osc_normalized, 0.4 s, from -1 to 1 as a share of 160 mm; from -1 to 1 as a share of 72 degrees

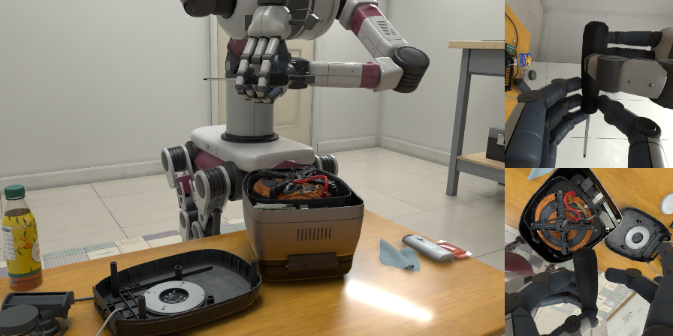R 601 -251 395, 0 0 -100, 56 -83 0, 38, tips 0 -30 129, 23 88 139, 0 26 130, -23 90 139. L 551 -273 399, 56 -83 0, -3 -2 100, 15, tips 0 18 144, 23 -16 146, 0 -15 146, -23 -7 146. Camera 1438 -738 477, -85 45 -26, 47 88 1

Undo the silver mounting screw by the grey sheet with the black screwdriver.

[0.000, 0.000, 0.000, 0.000, 0.000, 0.000, 0.39, 0.000, 0.000, 0.000, 0.000, 0.053, -0.042, 0.000, 0.000, 0.000, 0.000, 0.036, -0.029, 0.000, 0.000, 0.000, 0.000, 0.000, 0.000, 1.00, 0.000, 0.000, 0.000, 0.000, 0.000, 0.000, 0.000, 0.000, 0.000, 0.000, 0.000, 0.000]
